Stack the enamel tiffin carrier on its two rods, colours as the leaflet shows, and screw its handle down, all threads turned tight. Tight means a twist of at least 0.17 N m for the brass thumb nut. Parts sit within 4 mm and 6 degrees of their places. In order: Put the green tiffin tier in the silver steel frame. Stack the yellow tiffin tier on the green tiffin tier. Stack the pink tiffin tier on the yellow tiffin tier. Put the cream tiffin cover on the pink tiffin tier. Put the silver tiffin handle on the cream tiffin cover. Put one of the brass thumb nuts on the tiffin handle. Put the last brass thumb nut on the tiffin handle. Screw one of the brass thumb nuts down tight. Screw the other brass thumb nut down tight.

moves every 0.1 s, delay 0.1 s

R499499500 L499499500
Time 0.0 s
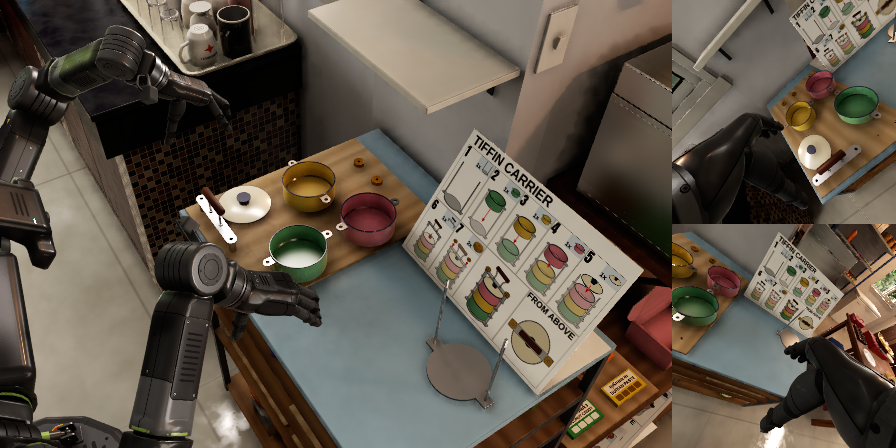C546 R477712400500600500591500541096t515488623i521606624m504606625r487607622l472604602e440704324 L434706508500600500409500459096t515512623i521394624m504394625r487393622l472396602e352700528

R498494499e504502503 L498494499e509504500
R496484498500500499500e506500507 L496484498501500499500e516507501
R495475498e506495509 L495475498e522506499
R496472499e504489509 L496472498e522501495
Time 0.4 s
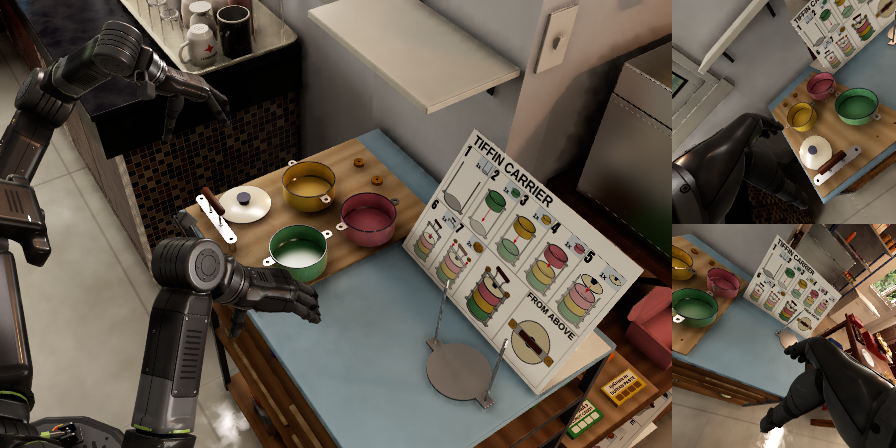C546 R476706400501600500591499541096t515488623i521606624m504606625r487607622l472604602e441704326 L433700507501600501409501459096t515512623i521394624m504394625r487393622l472396602e357701528

R499477500e501487508 L499477500e521499493
R502486501e502491507 L502487501e520504492
R504497502500500501500e504500507 L505498502499500501500e522512492
R503501502e504504505 L503502502499500501500e517511494
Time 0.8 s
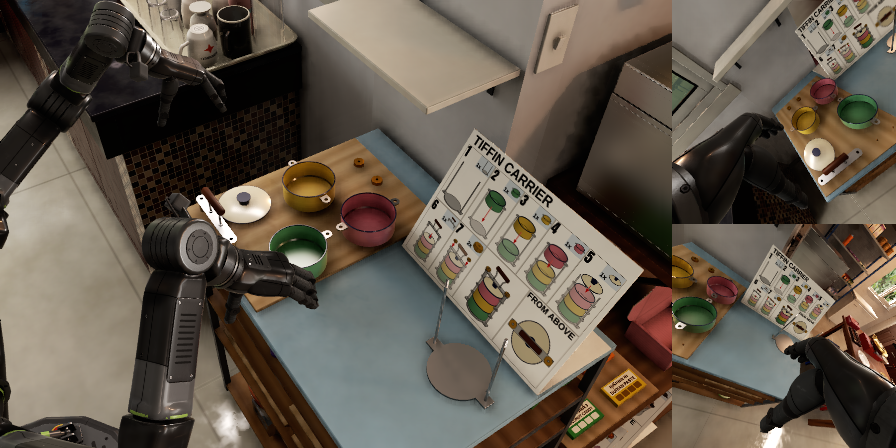C546 R477700400500600500591499541096t515488623i521606624m504606625r487607622l472604602e442700328 L434694508501600500409501459096t515512623i521394624m504394625r487393622l472396602e364702525

L501503501
R499497500
hold
hold
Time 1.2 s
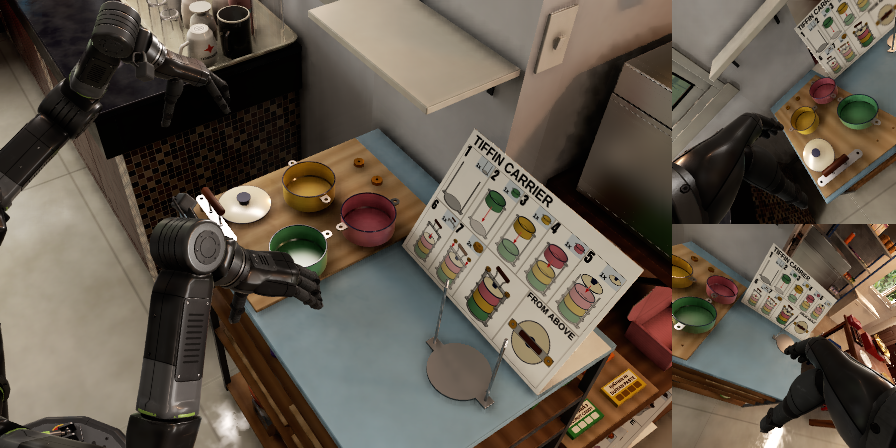C546 R477701400500600500591500541096t515488623i521606624m504606625r487607622l472604602e442701329 L434695508500600500409500459096t515512623i521394624m504394625r487393622l472396602e367704524

B501499500
B504495500
B509488500
B515480501
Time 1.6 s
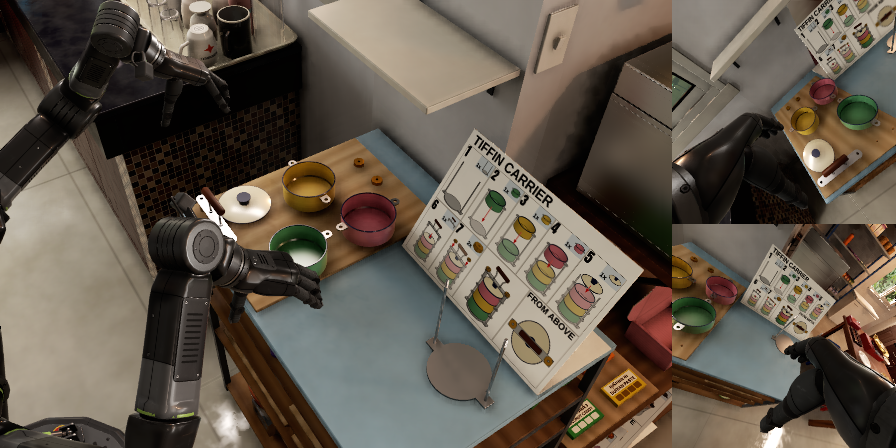C546 R479700399500600500591500541096t515488623i521606624m504606625r487607622l472604602e445701328 L436695507500600500409500459096t515512623i521394624m504394625r487393622l472396602e369704523

B521473501
B526466500
B531461500
B535456501
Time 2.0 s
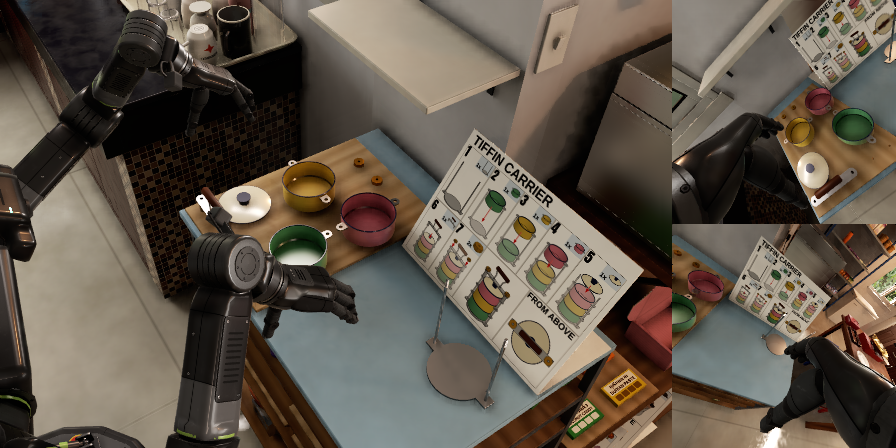C546 R496701391500600500591500541096t515488623i521606624m504606625r487607622l472604602e461701320 L453695498500600500409500459096t515512623i521394624m504394625r487393622l472396602e385704514

B537452501
B540449501
B541448501
B542446501
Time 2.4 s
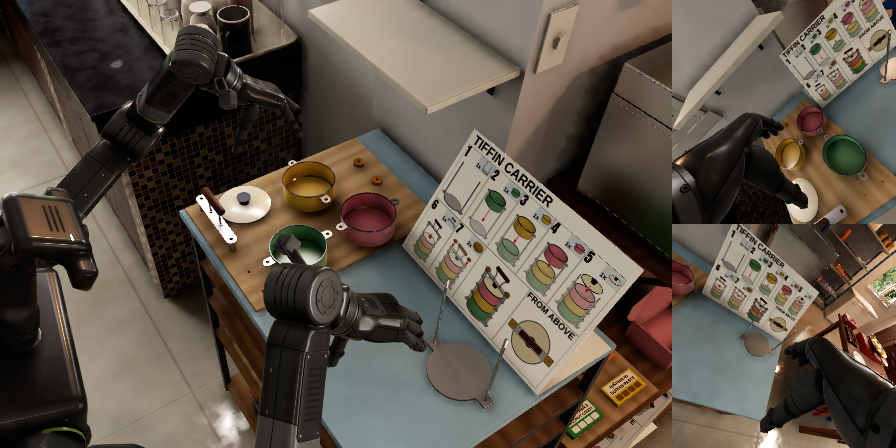C546 R520701378500600500591500542096t515488623i521606624m504606625r487607622l472604602e486701307 L477695486500600500409500458096t515512623i521394624m504394625r487393622l472396602e409704502

R499499499 B542446501
B541447501
B540448501
B538451501
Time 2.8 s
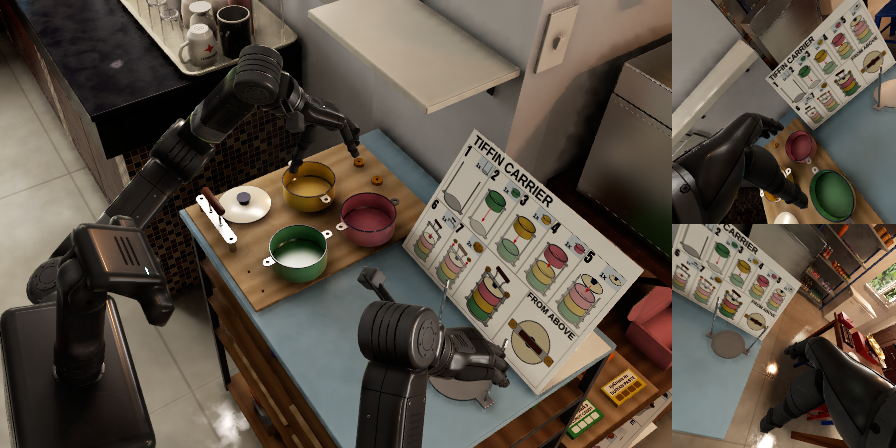C546 R547701365500600500591500542096t515488623i521606624m504606625r487607622l472604602e512701294 L503695472500600500409500458096t515512623i521394624m504394625r487393622l472396602e435704488

B535455501
B531460501
B527466501
B522472501
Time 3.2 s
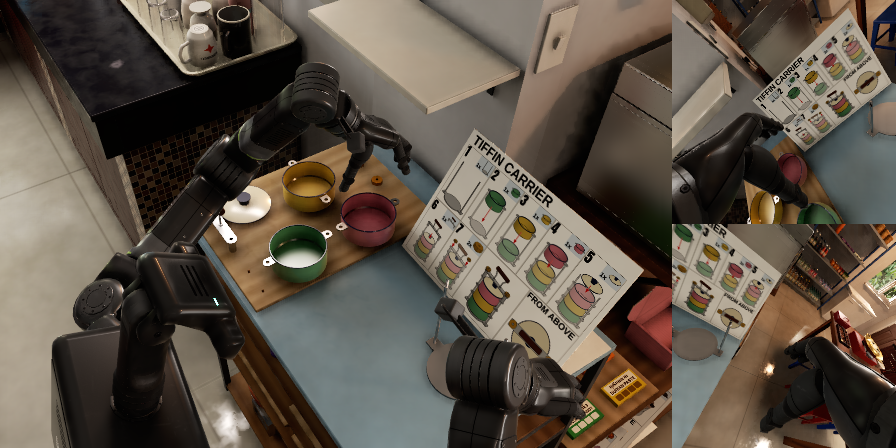C546 R567701355500600501591500542096t515488623i521606624m504606625r487607622l472604602e532701284 L523695462500600500409500458096t515512623i521394624m504394625r487393622l472396602e454704478

B517479501
B511486500
B505493500
hold
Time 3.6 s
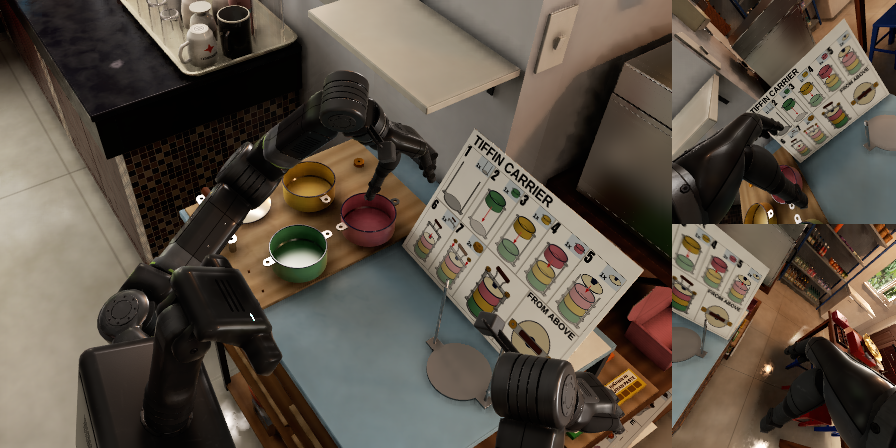C546 R575701351500600501591500542096t515488623i521606624m504606625r487607622l472604602e540701280 L530695459500600500409500458096t515512623i521394624m504394625r487393622l472396602e462704474

hold
hold
hold
hold
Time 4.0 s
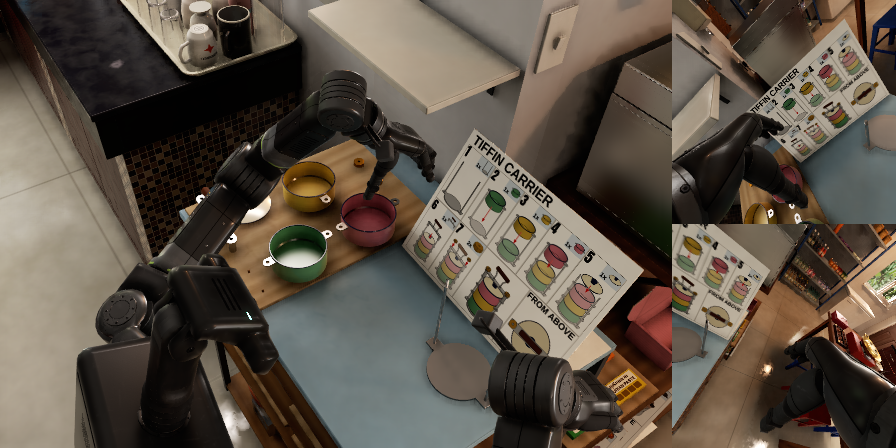C546 R574701352500600500591500542096t515488623i521606624m504606625r487607622l472604602e540701280 L529695459500600500409500458096t515512623i521394624m504394625r487393622l472396602e462704474

hold
hold
hold
R499499500 L499499500t500502500i500497499m500499500
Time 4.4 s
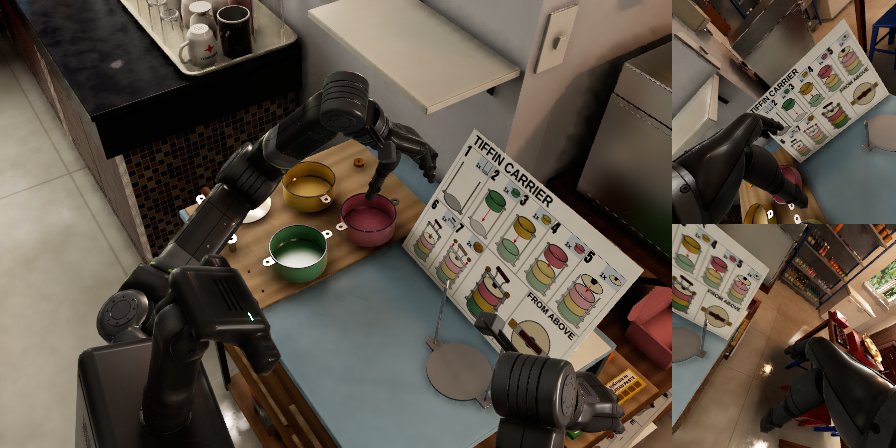C546 R574701352500600500591500542096t515488623i521606624m504606625r487607622l472604602e540701280 L530695459500600500409500458096t515512623i521394624m504394625r487393622l472396602e462704474

Lt500508496i500490495m500494497r500497499l500499499
Lt500516491i500483489m500487492r500492495l499494496
Lt503520487i500480485m500480486r500482488l498487490
Lt500516487i500485487m500485488r500480486l498483486
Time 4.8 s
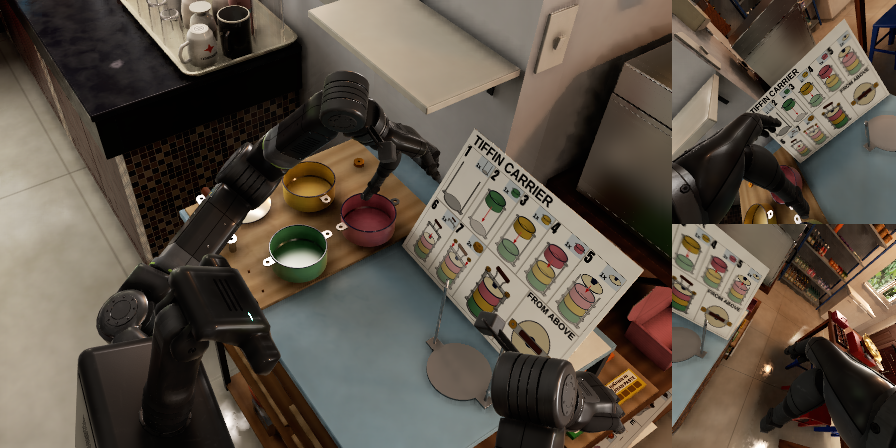C546 R574701352500600500591500542096t515488623i521606624m504606625r487607622l472604602e540701280 L530695459500600500409500458096t516527615i521380616m504382618r487385617l471391599e462704474

Lt501510491i500491491r500486489l498485485
Lt498504495m500494495r500493494l499491490
Lr500497497l500496495
Lt499499501i500500501m500500501r500501501l501501501
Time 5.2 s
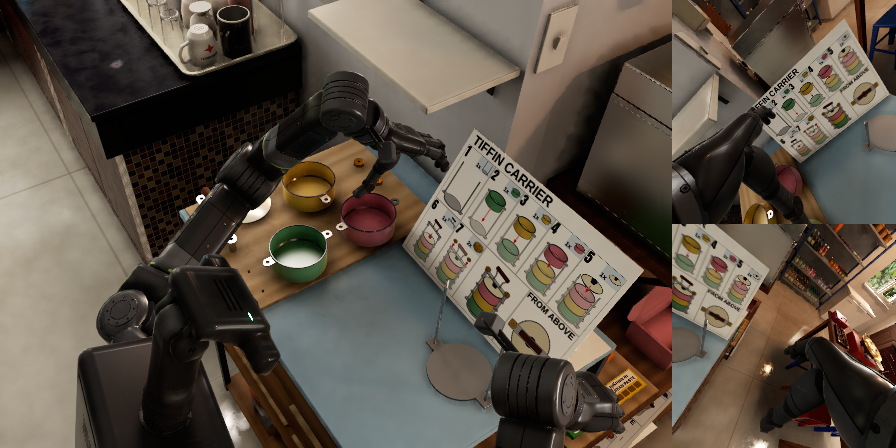C546 R574701352500600500591500542096t515488623i521606624m504606625r487607622l472604602e540701280 L530695459500600500409500458096t515536606i521371607m504371609r487370606l470377586e462704474

R500500501501498501500 L495503501500502500500t500496505i500504504m500505504r500505504l502505505e495503504
R502501502503496502500 L490508504500505500500l501504504e486505510
R504503504505492503500 L483516508500510500500t500495504i500506504m500505504r500505504e472509518
R506504506507488505500 L478521510500514500500t500496503i500505504m500504504r500504503e461511522
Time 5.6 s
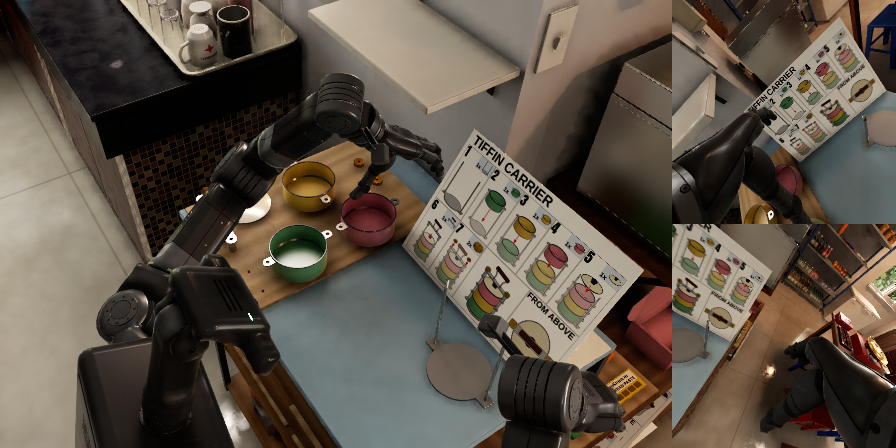C546 R575702353497600504588501548096t515488623i521606624m504606625r487607622l472604602e540702280 L527698460500600500407500464096t515532611i521375611m504375613r487375610l472384594e456706478

R507506507508486506500 L475525511500517500500i500504504m500503503e456513522
R507506507509485507500 L474526510499518500500t500497502e459519519
R507507506510485507500 L475526510499519500500i500502501m500502501
R507506506509485506500 L476524509500520500500t500502499i500501500m500501500
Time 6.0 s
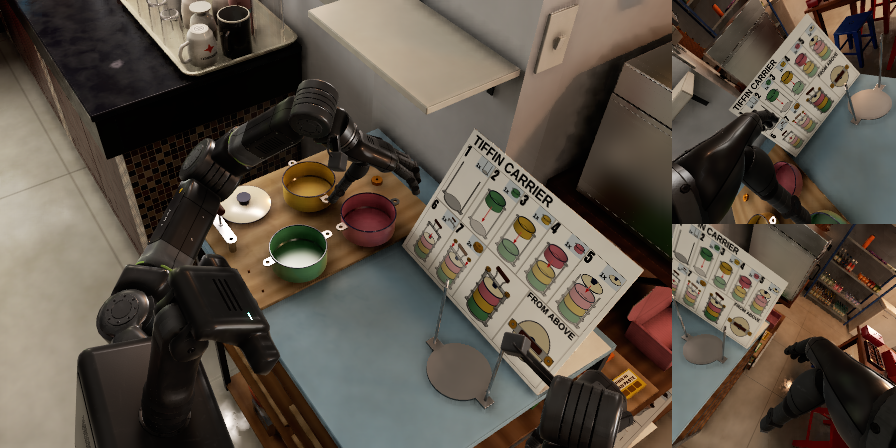C546 R578704356486598514576501565096t515488623i521606624m504606625r487607622l472604602e542708279 L517709465500600500401500488096t515528614i521379615m504379616r487378612l472384594e440713486

R506506505508488505500 L476524509500520500500t500501499
R504504505506492504500 L477523508500519500500t500499500m500499500
R502502502503495502500 L477523508499519500500t500498501m500499500
L477523508499519500500
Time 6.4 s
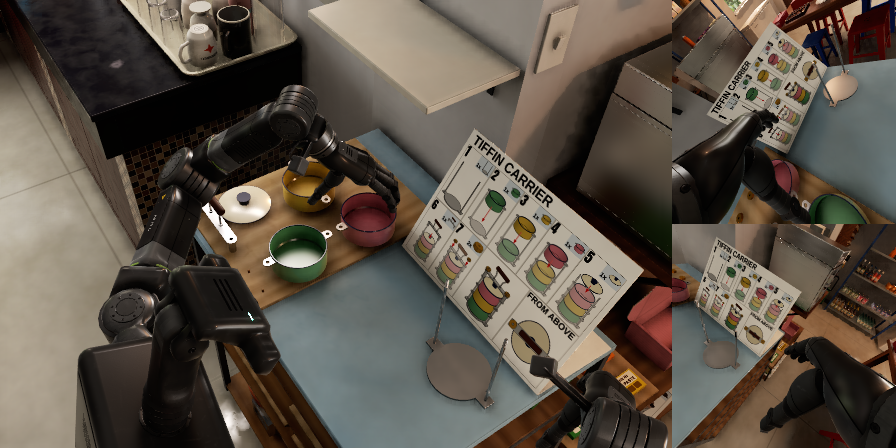C546 R580706358478596520567500574096t515488623i521606624m504606625r487607622l472604602e543712280 L508719468500600500401500516096t514527614i521379614m504378616r487378612l472384594e428721489

L477523508500519500500
L477523507500519500500
L478523507500519500500
L477524507500519500500
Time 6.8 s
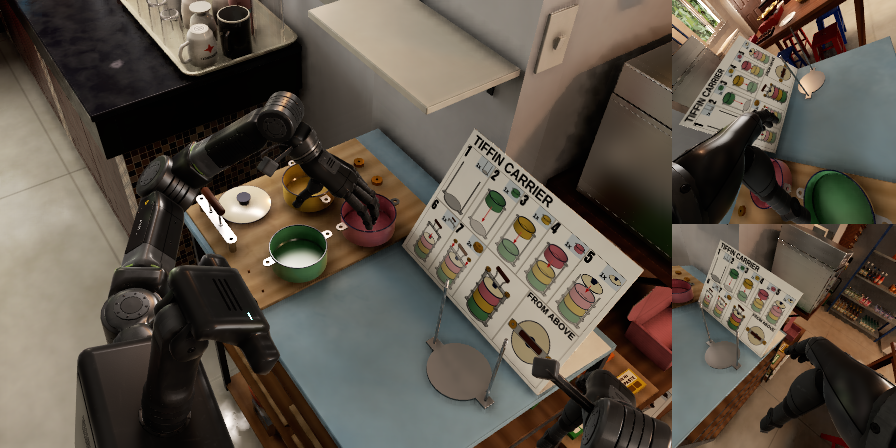C546 R580706358478596520566500575096t515488623i521606624m504606625r487607622l472604602e543712280 L499729472500600500409500542096t515527614i521379614m504378616r487378612l472384594e416727489

L476525507500519500500
L475526507500519500500
L475526507500518500500
L475525507500518500500
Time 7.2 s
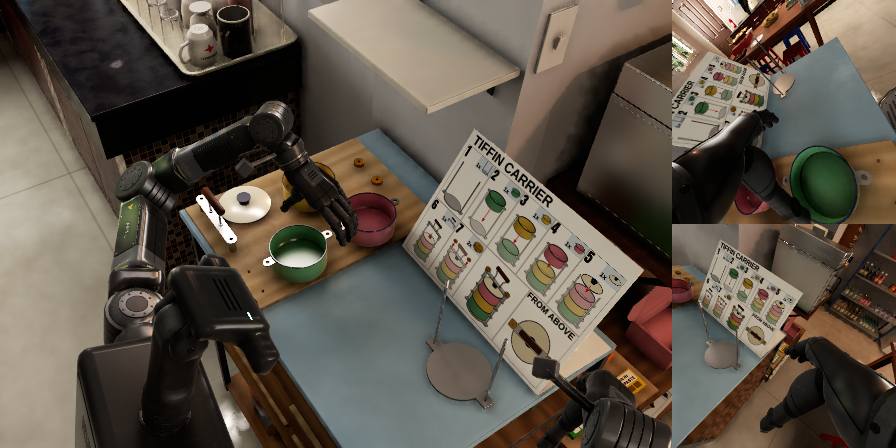C546 R580706358478596520567500575096t515488623i521606624m504606625r487607622l472604602e543712280 L489740475501600500423500564096t515527614i521379614m504378616r487378612l472384594e405729488

L479521505500514500500
L484515504500510500500
L491508502500505501500
L496503500500502501500
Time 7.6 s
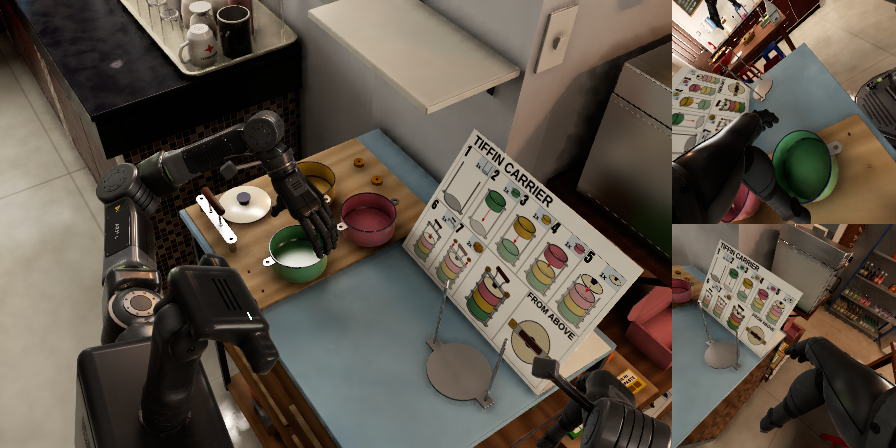C546 R580706358478596520567500575096t515488623i521606624m504606625r487607622l472604602e543712280 L482747477501600500434501575096t515527614i521379614m504378616r487378612l472384594e399729487

hold
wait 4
R498498498 L499497498
hold
hold
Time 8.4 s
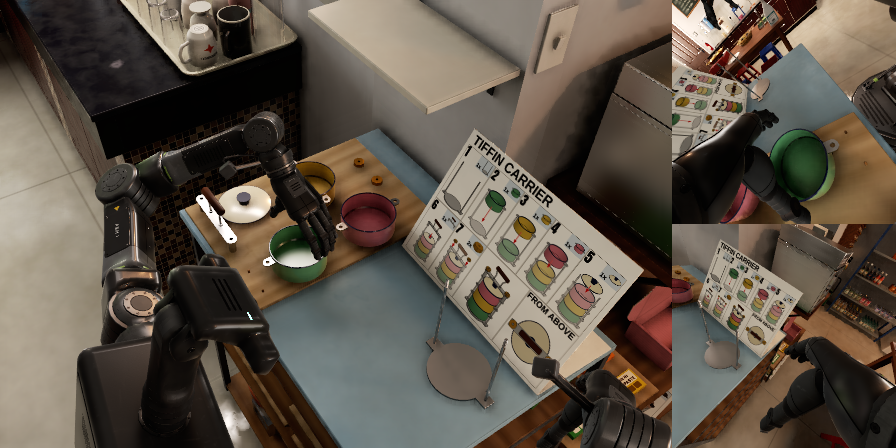C546 R579706358478596519567500575096t515488623i521606624m504606625r487607622l472604602e543711280 L482747476500600500434500575096t515527614i521379614m504378616r487378612l472384594e399729487

hold
L500507500
L500516500
L499521500
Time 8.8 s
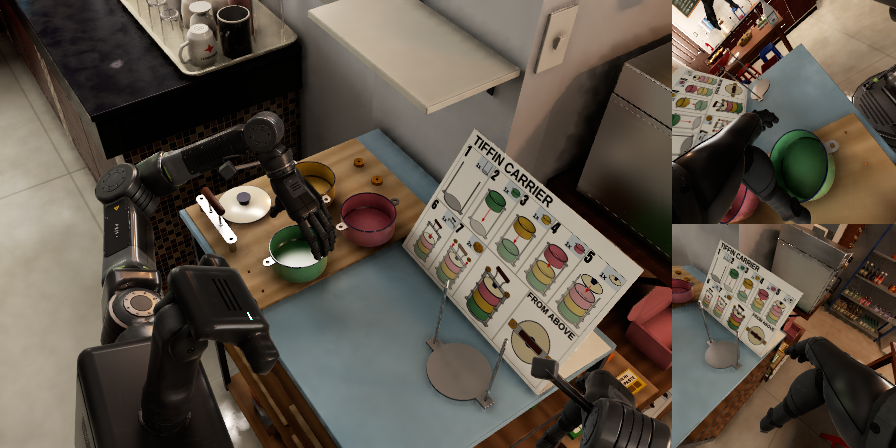C546 R579706358478596520567500575096t515488623i521606624m504606625r487607622l472604602e543711280 L482749477500600500434500575096t515527614i521379614m504378616r487378612l472384594e398729487

L499521500500501500500
L500517499
L500512499
L499506499
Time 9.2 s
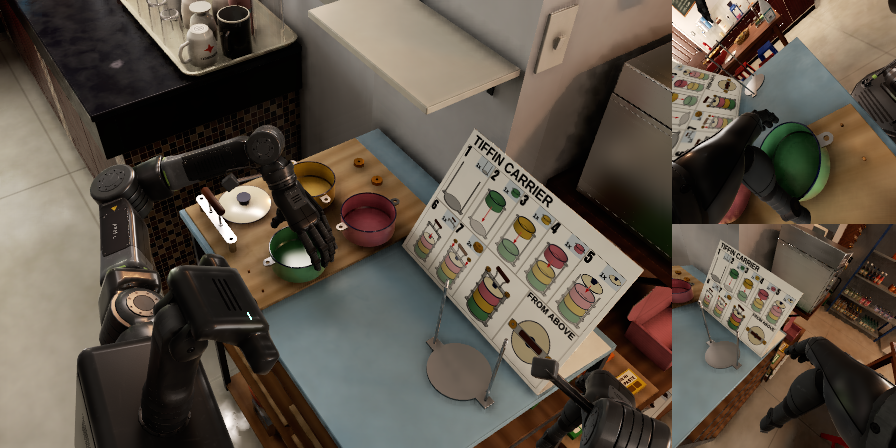C546 R579706358478596520567500575096t515488623i521606624m504606625r487607622l472604602e543711280 L482757477500600500435500576096t515527614i521379614m504378616r487378612l472384594e396729486

hold
hold
L500499499
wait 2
Lt500497502i500502502m500503502r500502502l500503502
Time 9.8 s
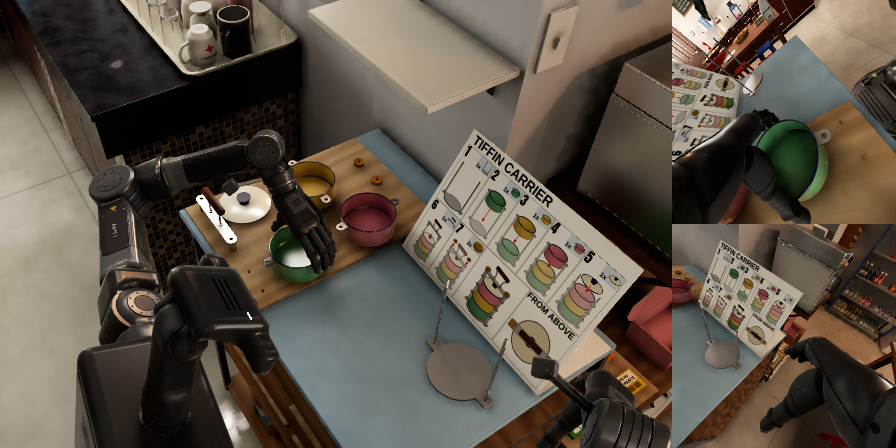C546 R579706358478596520567500575096t515488623i521606624m504606625r487607622l472604602e543711280 L482758477500600500435500576096t515527614i521379614m504378616r487378612l472384594e396729486

Lt500495503i500504503m500506504r500504503l500505504
Li500504503r500504503l500505504
Lt500497502i500505504m500505504r500505503l499506504
Li500505503m500505503r500504503l499508505
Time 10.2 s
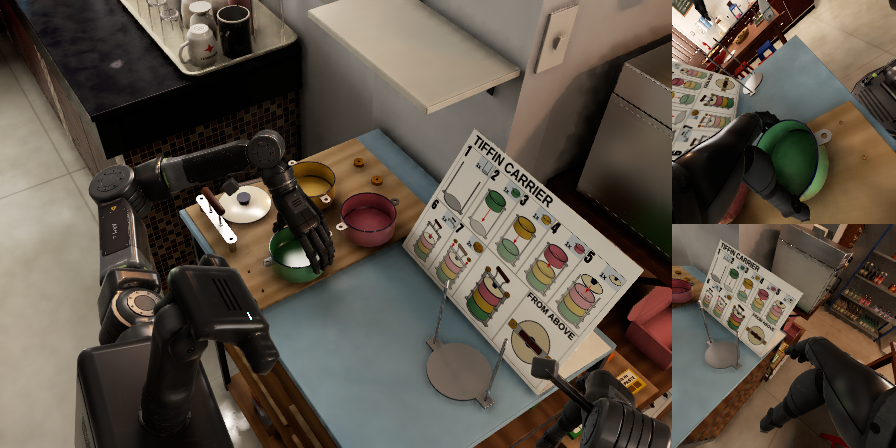C546 R579706358478596520567500575096t515488623i521606624m504606625r487607622l472604602e543711280 L482758477500600500435500576096t515522617i521383618m504384620r488383615l473393600e396729486

Lt500498501i500502501m500505503r500504503
Lt500497502i500501500m500506503r500504503l500505503
Lt500496502i500499499m500505503r500505503l500505503
Lt501500500i500501501m500501500r500506503l500497499
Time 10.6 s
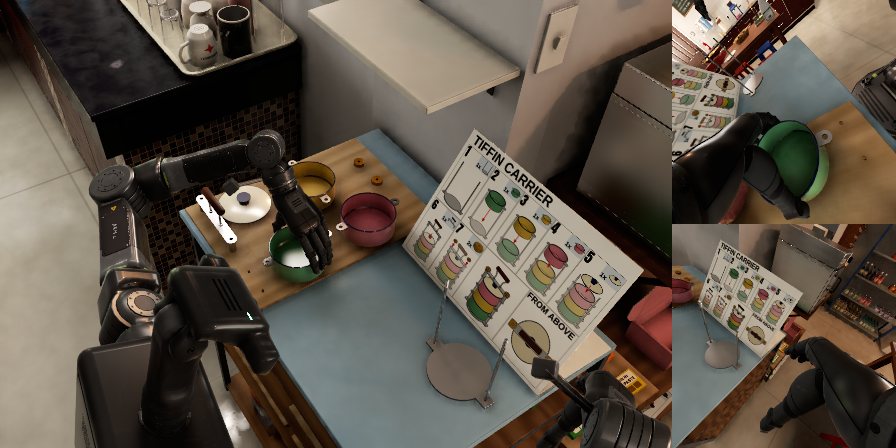C546 R579706358478596520567500575096t515488623i521606624m504606625r487607622l472604602e543711280 L482758477500600500435500576096t515521619i521384618m504389624r488388619l472402606e396729486

Lt500489503i500507503m500504500l500492496
Lt500476505i500514505m500508500
Lt500467506i499518505m500511501
L500498499t499471505m500514502r500505501
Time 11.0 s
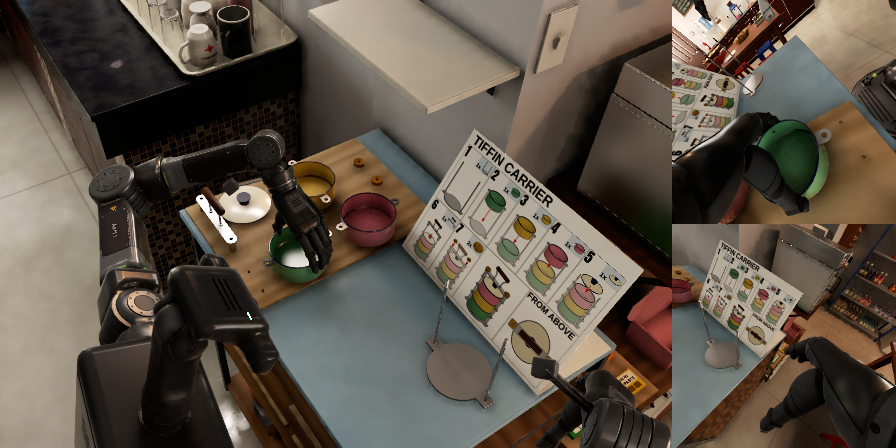C546 R579706358478596520567500575096t515488623i521606624m504606625r487607622l472604602e543711280 L482758477500600500435500576096t516515621i521385619m504388622r487391620l472396603e396729486

L500493498500499500500t499473504i499519506
L501484498500497500500m501515502
L506472494500493499500t498473504
L512461489500489499500
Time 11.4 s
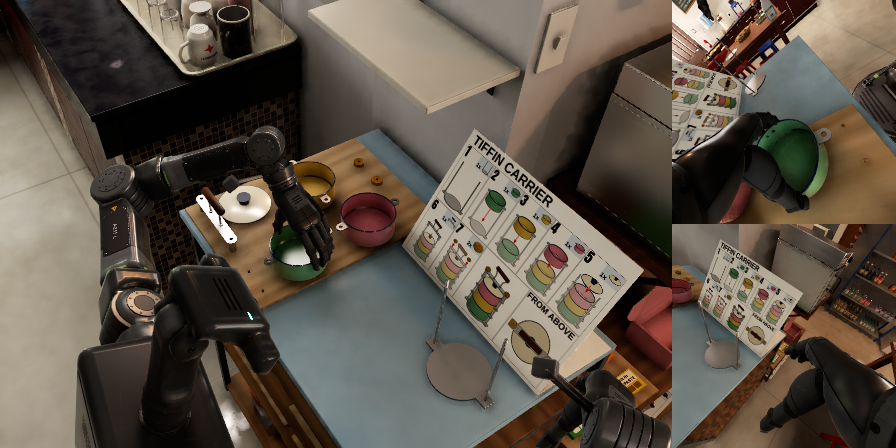C546 R579706358478596519567500575096t515488623i521606624m504606625r487607622l472604602e543711280 L483753476500600500431500573096t517514621i521385619m503387622r487392620l472396602e397729486

L519455482500485500500
L524454478500482500500t496474503r501505501
L528456475500480500500
L529458475500479500500e542492505
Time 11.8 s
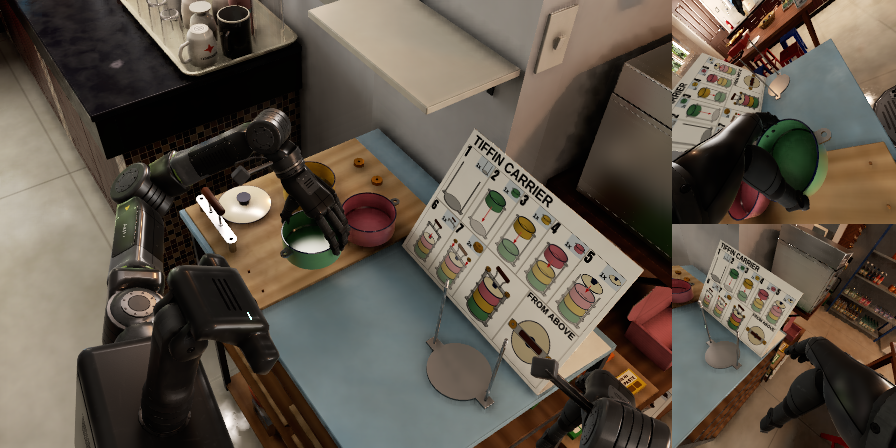C546 R579706358479596519567500575096t515488623i521606624m504606625r487607622l472604602e543711280 L493735469500600500416500554096t516514622i522385619m504387622r487391620l472396602e410729489

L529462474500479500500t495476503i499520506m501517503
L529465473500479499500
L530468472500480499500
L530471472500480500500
